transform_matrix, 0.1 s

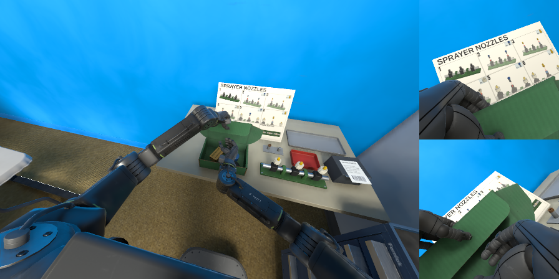R 571 51 152, 77 64 -9, 64 -77 0, 21, tips 13 23 105, 18 56 105, 3 57 105, -11 57 103, -23 58 92. L 640 43 191, 19 -43 -88, -98 0 -21, 17, tips 14 -26 103, 17 -56 105, 3 -56 105, -10 -54 103, -23 -55 92. Base. Camera 131 18 635, 66 15 -73, 22 -98 0
right matrix: 0.071 0.640 0.765 0.571 0.056 -0.768 0.638 0.051 0.996 -0.002 -0.090 0.152; gripper: 0.021; thumb: 0.013 0.023 0.105; index: 0.018 0.056 0.105; middle: 0.003 0.057 0.105; ring: -0.011 0.057 0.103; little: -0.023 0.058 0.092
left matrix: -0.092 -0.978 0.189 0.640 -0.905 0.003 -0.426 0.043 0.416 -0.211 -0.885 0.191; gripper: 0.017; thumb: 0.014 -0.026 0.103; index: 0.017 -0.056 0.105; middle: 0.003 -0.056 0.105; ring: -0.010 -0.054 0.103; little: -0.023 -0.055 0.092
base: 0.000 0.000 0.000

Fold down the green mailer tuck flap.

right matrix: 0.083 0.660 0.747 0.572 0.079 -0.751 0.655 0.039 0.993 0.005 -0.115 0.155; gripper: 0.022; middle: 0.004 0.056 0.105; little: -0.023 0.059 0.092
left matrix: -0.099 -0.974 0.203 0.641 -0.906 0.004 -0.423 0.043 0.411 -0.226 -0.883 0.194; thumb: 0.014 -0.027 0.103; index: 0.017 -0.056 0.104; middle: 0.003 -0.056 0.104; ring: -0.010 -0.053 0.102
